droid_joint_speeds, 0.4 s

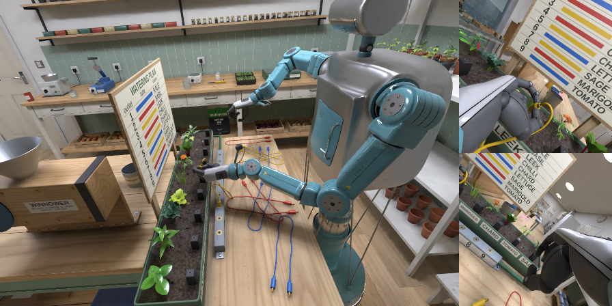R joints 103 85 -126 135 6 -49 89, 444 -332 175, 36 0 -93, 93 0 36, 12, tips 17 28 106, 18 66 108, 6 44 74. L joints 24 2 -36 83 -43 -30 140, 610 5 138, 66 -73 -19, -74 -67 1, 0, tips 15 -36 105, 25 -56 108, 7 -46 62. Torso joints 380. Base. Camera 479 717 652, 1 -84 -54, -100 3 -7

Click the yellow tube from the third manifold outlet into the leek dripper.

[0.00, 0.00, 0.00, 0.00, 0.00, 0.00, 0.00, 0.87, 0.000, 0.000, 0.000, 0.000, 0.000, 0.000, 0.000, 0.000, 0.000, -0.02, -0.01, 0.02, -0.09, -0.07, 0.06, 0.05, 0.99, 0.000, 0.000, 0.000, -0.001, 0.003, -0.001, 0.000, 0.000, 0.000, 0.000, 0.000, 0.000, 0.000]
